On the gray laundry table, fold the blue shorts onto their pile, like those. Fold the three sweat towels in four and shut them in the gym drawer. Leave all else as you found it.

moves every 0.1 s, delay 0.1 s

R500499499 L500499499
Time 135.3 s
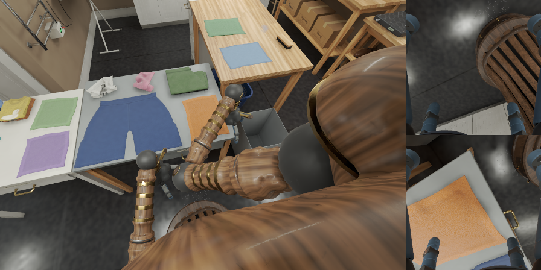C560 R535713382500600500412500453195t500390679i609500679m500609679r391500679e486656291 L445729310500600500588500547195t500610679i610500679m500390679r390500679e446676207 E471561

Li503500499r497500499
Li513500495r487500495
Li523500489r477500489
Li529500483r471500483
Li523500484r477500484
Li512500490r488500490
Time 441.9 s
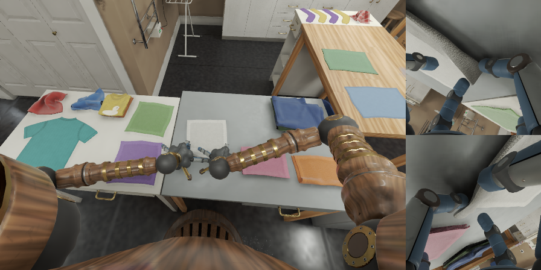C558 R529711347519581556526441577032t500473679i639500664m500525679r357500659e611617325 L478711352519581555474559423032t500527679i645500659m500475679r357500660e365638289 E505558

Rm500499500 Lt500498500
Ri505500496
hold
hold
Ri505500496
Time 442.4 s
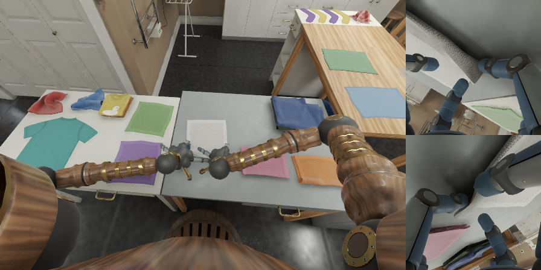C558 R529711347519581556526441577030t500475679i641500662m500525679r355500657e611617325 L478711352519581555474559423030t500525679i645500659m500475679r354500657e365638289 E505558

Ri505500496
R501500498498500500500 L500500498499500501500
R500501495494500502500 L500501495495500502500
R500501492491500503500i502500498 L500501492491500503500
R500501490490500504500e511493497 L500500491489500504500
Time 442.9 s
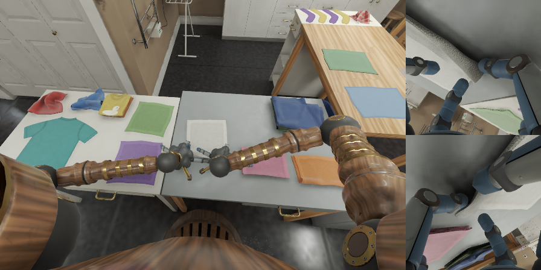C558 R529712345518584551527446580030t500475679i644500660m500525679r355500657e612617324 L478712350518584551473554420030t500525679i645500659m500475679r354500657e366638290 E505558

R500501490488500504500 L500500490488500505500
R500501489486500505500i503500497 L500500488486500505500
R500500487485500505500 L500500487485500505500
R500499486485500505500e514493495 L500499487485500506500
R499499487485500506500e513492496 L500499487485500506500
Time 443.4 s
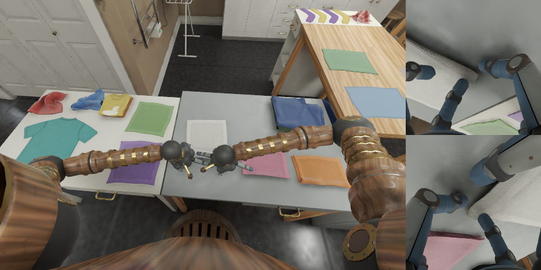C558 R528713338509596526531472591030t500475679i644500660m500525679r355500657e620613321 L477713343509596526469527409030t500525679i645500659m500475679r354500657e371637300 E505558

R500499488485500506500 L500499487485500505500
R500499488488500504500 L500500488488500504500
R499500488492500503500 L500500488492500503500
R499500488 L500499489496500502500
R499499490 L499499490
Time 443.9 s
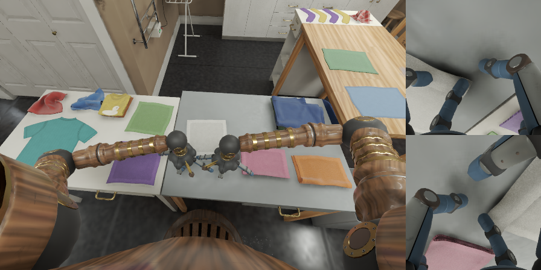C558 R527713331502600508532492594030t500475679i643500660m500525679r354500657e624612318 L477713336502600508468508406030t500525679i645500659m500475679r354500657e374637304 E505558

R500496493499500500500t500494500m500506500 L499496492t500506500m500494500
R501491496t500489500m500512500 L499491496500499500500t500511500m500489500
R502486498t500487500m500514500e503490503 L499486499499499500500t500514500m500486500e500495506
R502483499500499500500t500491500 L499483500
R502480500499499500500 L499480500
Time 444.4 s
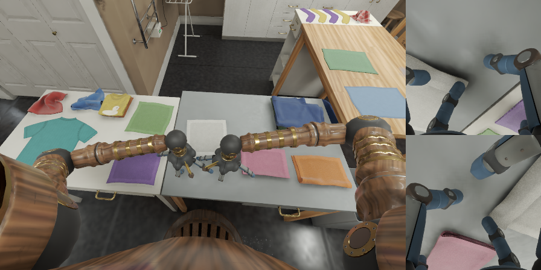C558 R528708329502600507532493595054t500463679i643500660m500536679r354500657e626610318 L476708334502600507469507405053t500537679i645500659m500464678r354500657e374637304 E505558

R502478499 L499478500
R502480503 L499479504499500501500
R503483512499500500500 L500482512
R503486519e502486505 L500486519499499501500
R503488523499499501500e501484506 L501489523
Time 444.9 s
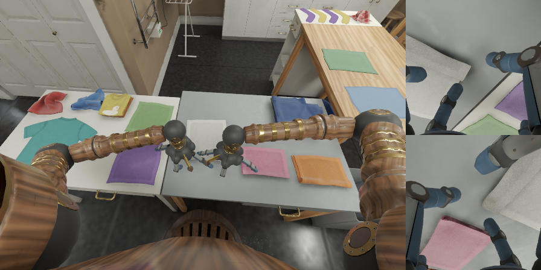C558 R529698333502600505531494595059t500460679i643500660m500539679r354500657e628605320 L475698338501600505469506405060t500540679i645500659m500460679r354500657e374634308 E505558

R503491525 L502491525499500500500
R504493526 L502493526499499500500
R504494526499500500500 L502495526
R504496526 L502496527
R503497527e497492506 L502497527500500500500
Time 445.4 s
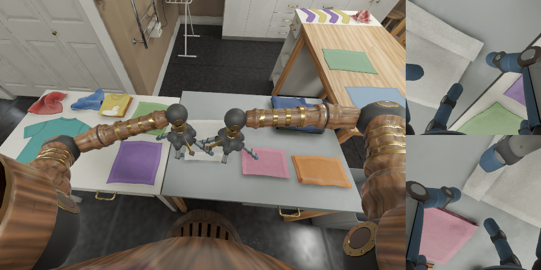C558 R531694347501600503530496595059t500460679i643500660m500539679r354500657e628599322 L476694352500600503470503405060t500540679i645500659m500460679r354500657e378631315 E505558

R503498527500499501500e496492506 L502498527
R504499526 L502499526499499500500
R503499524499500500500 L502499524e509492514
R503499523499500500500 L501499523
R503499522 L501499522500500500500
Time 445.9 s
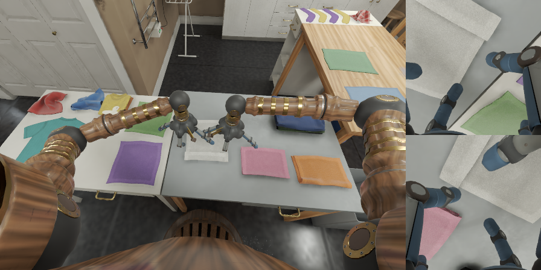C558 R533694363501600501529499596059t500460679i643500660m500539679r354500657e625595325 L477694368500600501471501404060t500540679i645500659m500460679r354500657e383627323 E505558

R503499520 L502499520
R502499518500499500500 L502499518
R502499517e493497506 L501499516
R501499515e494496506 L501499515500499501500
R501499510 L501499510
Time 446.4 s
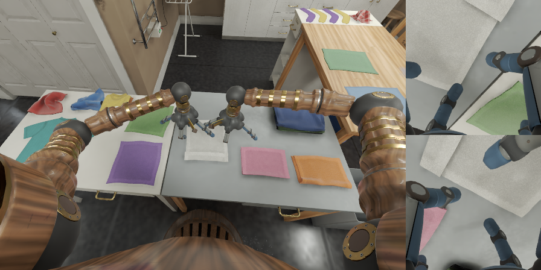C558 R534694372501600501528499596059t500460679i643500660m500539679r354500657e623595327 L478694378500600501471500404060t500540679i645500659m500460679r354500657e386626326 E505558

L501499504
hold
hold
R500499499
R499503499 L500503497
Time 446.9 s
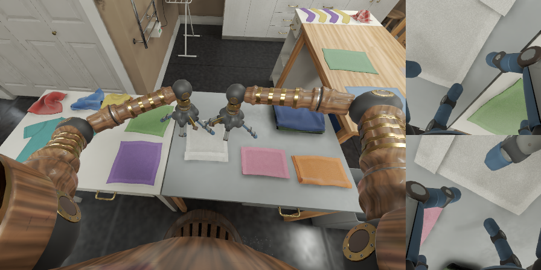C558 R534693374501600501528499596059t500460679i643500660m500539679r354500657e623594327 L478693380499600500472500404060t500540679i645500659m500460679r354500657e388625328 E505558

R498508497500499501500 L501508493
R497513494 L501512489500499499500
R497517493500498500500 L501515487500498499500e499508493
R497520493 L501518487500498500500
R497521495500498500500 L501521488500498500500
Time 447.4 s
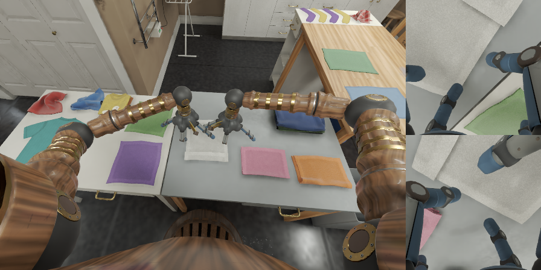C558 R533701372500600501526499597059t500460679i643500660m500539679r354500657e621599327 L479701375500600500474500404060t500540679i645500659m500460679r354500657e388629325 E505558

R497521496499498500500e492510501 L501522490500498500500
R498521497500498500500e492509501 L501522494500498500500
R499519499500498500500 L502520497500498500500
R499516499500498501500 L501517498500498500500
R500510499 L500511499
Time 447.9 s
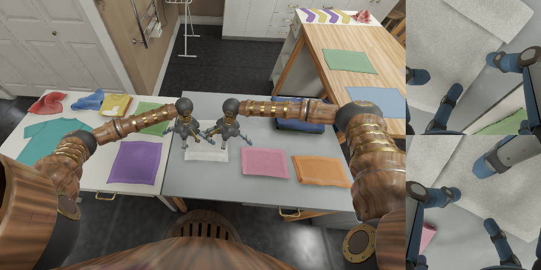C558 R531712371500600500523500597059t500460679i643500660m500539679r354500657e618604327 L480712372500600500477500403060t500540679i645500659m500460679r354500657e389634321 E505558

L500505499
hold
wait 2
R500500499
R500502499
R500503499 L500500499
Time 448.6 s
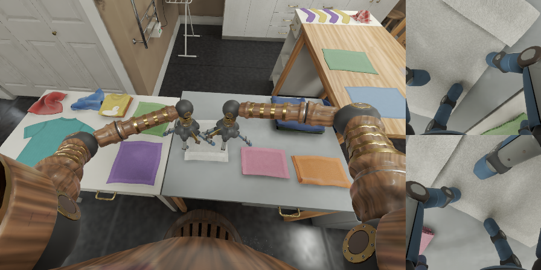C558 R531714371499600500522500598059t500460679i643500660m500539679r354500657e618606326 L480714372500600500478500403060t500540679i645500659m500460679r354500657e390635320 E505558

R500502499
R500503499
L500500499
R501504499m500501501
L500501499
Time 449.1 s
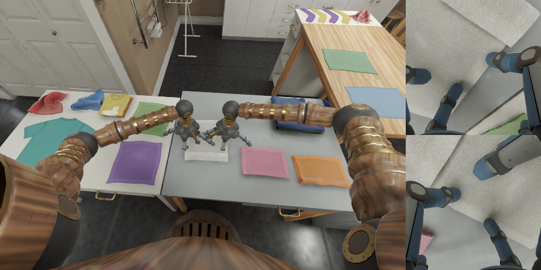C558 R531715372499600500522500598059t500460679i643500660m500539678r354500657e618606326 L480714372500600500478500403060t500540679i645500659m500460679r354500657e390635320 E505558

R500503498
R500502498
Rt500504501i503500498m500496501 Lt500495500m500504500
R501503499
Rt500505500m500495500 Lt500495500m500504500
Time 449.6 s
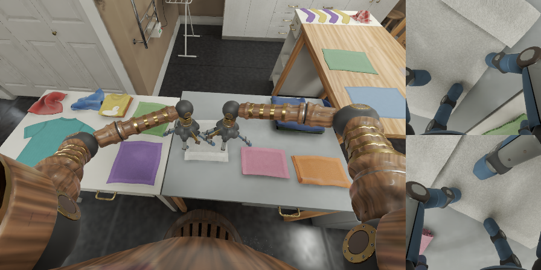C558 R531715372499600500522500598055t500463679i645500659m500537679r354500657e618606326 L480715372500600500478500403054t500536679i645500659m500462679r354500657e390635320 E505558

Rt500506500m500495500 Lt500495500m500504500
R500503498t500506500m500495500 Lt500495500m500504500
Rt500505500m500496500 L501501499t500495500m500504500
R500502499t500505500m500496500 Lt500495500m500505500
Rt500505500m500496500 L500500499t500495500
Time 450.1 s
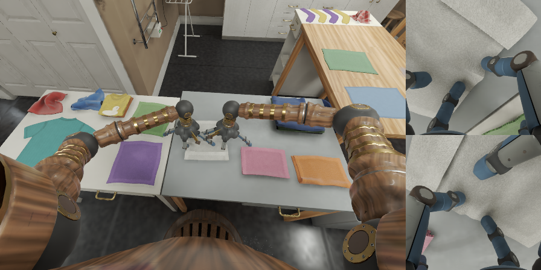C558 R531715372499600500522500598040t500471679i646500657m500531678r354500657e618606326 L480715372500600500478500403041t500529679i645500659m500468679r354500657e390635320 E505558

R500503499t500505500m500496500 Lt500495500m500504500
Rt500505500m500496500 Lt500495500m500505500
Rt500505500m500496500 Lt500495500
R501502499t500504500 L500501499t500495500m500505500
Rt500504500m500497501 Lt500495500m500505500
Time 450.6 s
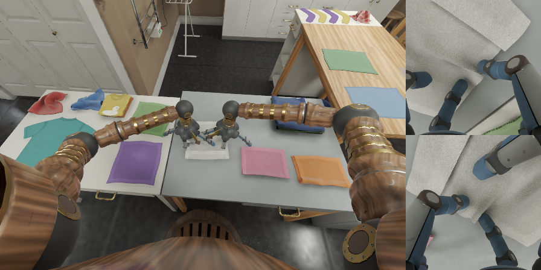C558 R531715372499600500522500598027t500479679i646500657m500525678r354500657e618606326 L480715372500600500478500403029t500522679i645500659m500473679r354500657e390635320 E505558

Rt500504501m500497501 Lt500495500m500505500
R500503499t500504501m499496501 Lt500495500m500505500
Rt500504500m499496500 Lt500495500m500505500
Rt500505500m500495500 Lt500495500m500505500
Rt500505500m500495500 Lt500495500m500505500
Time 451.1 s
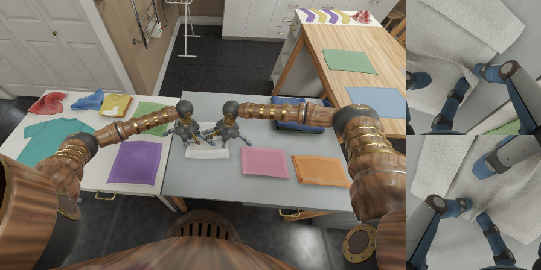C558 R531715372499600500522500598015t500485679i646500657m500520679r354500657e618606326 L480715372500600500478500403014t500514679i645500659m500480679r354500657e390635320 E505558

Rt500504500 L500502500t500495500m500505500
Rt500503500m500495500 Lt500494500m500506500
R501503498t500511494i497500503m500483491r501500502 L500501499t500494500m500506500
Rt500523484i493500506m500467477r504500504 Lt500492495m500511494r501500501
R500502498t500531476i492500506m499456464r508500506 L500502499t500479486i497500502m500530481r505500504
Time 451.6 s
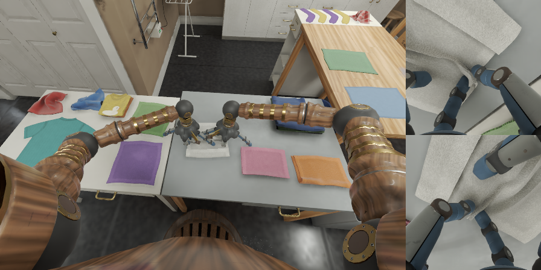C558 R531715372499600500522500598005t500491678i645500659m501515679r354500658e618606326 L480714373500600500478500403005t500508681i645500659m500484681r354500657e390635321 E505558

R500502499i492500506m499458465r508500506 Lt500468476i493500505m501544465r508500506
Ri492500506r508500506 L500500499t500466475i491500507m501546462r508500506
Ri492500505r508500506 L500500498i494500505r508500506
Ri492500505r508500505 Li497500502r508500505
Ri492500505r508500505 L500501499i499500501r508500505
